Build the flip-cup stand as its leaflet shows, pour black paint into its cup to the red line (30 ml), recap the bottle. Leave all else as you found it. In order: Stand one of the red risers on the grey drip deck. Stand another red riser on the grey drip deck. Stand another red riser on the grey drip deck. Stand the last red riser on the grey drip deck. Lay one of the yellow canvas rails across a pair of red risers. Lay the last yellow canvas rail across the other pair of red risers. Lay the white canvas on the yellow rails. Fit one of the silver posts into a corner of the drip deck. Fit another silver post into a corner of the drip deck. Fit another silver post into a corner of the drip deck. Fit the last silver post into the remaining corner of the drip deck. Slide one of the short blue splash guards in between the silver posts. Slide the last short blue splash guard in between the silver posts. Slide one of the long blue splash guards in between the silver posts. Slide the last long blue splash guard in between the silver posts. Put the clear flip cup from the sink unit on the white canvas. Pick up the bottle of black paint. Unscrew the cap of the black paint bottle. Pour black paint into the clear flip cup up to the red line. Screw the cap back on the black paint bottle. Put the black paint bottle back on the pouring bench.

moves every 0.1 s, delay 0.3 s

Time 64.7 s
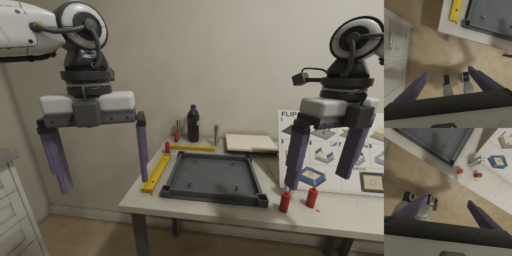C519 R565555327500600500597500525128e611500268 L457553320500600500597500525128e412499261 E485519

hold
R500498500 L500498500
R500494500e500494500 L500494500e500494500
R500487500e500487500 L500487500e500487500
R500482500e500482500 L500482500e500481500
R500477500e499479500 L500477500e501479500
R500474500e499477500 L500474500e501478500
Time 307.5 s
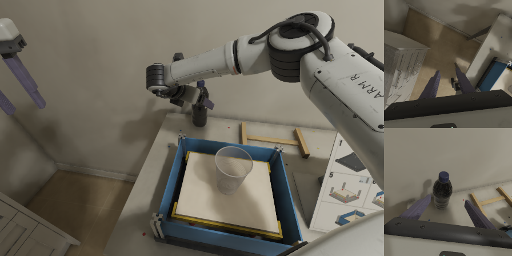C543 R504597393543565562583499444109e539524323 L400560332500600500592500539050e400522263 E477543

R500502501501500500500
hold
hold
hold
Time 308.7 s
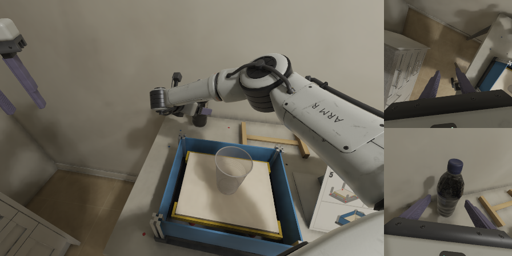C543 R506611404545559568583500445109e533539322 L401559332500600500592500539050e399522263 E477543

R502504505
hold
R500500500
R501499500500500500492
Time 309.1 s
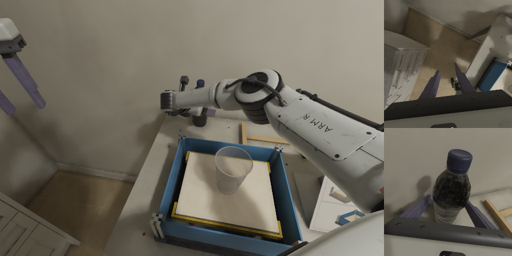C543 R511617412545558568584500445109e532545322 L400559332500600500592500539050e399522263 E477543

hold
R500500500
R499500500500500500492
hold
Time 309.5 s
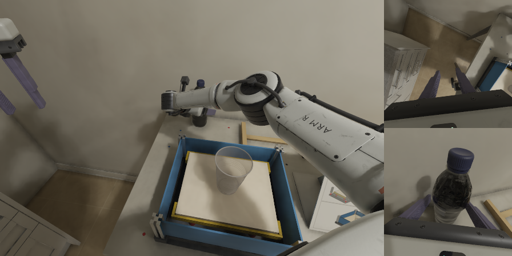C543 R511617412544558568584500445109e532545321 L400559332500600500592500539050e399522263 E477543

R500500500500500500492
hold
R500500500500500500492
hold
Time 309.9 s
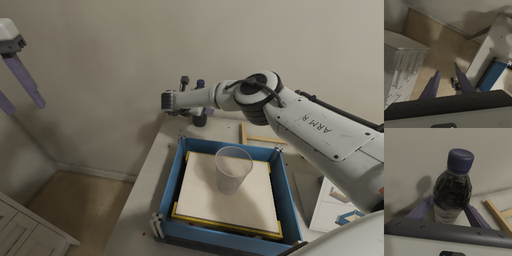C543 R511617412544558568584500445093e532545321 L400559332500600500592500539050e400522263 E477543

R500500500500500500492
hold
R500500500500500500492
hold
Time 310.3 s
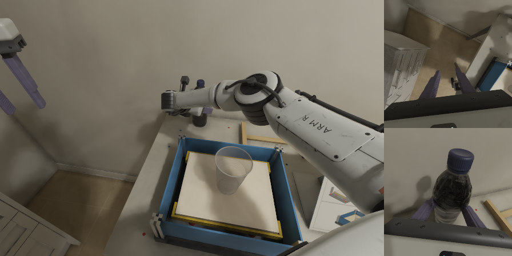C543 R511617412544558568584500445077e532545321 L400559332500600500592500539050e399522263 E477543

hold
hold
R500501500500500500492
hold
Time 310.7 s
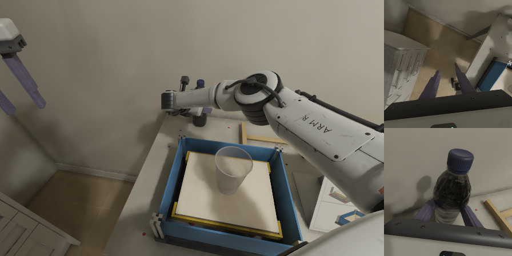C543 R511617412545558568584500445069e532545321 L400559332500600500592500539050e399522263 E477543

hold
R500491500
R499479498
R496465492
R492458482
R491455477
R490456474
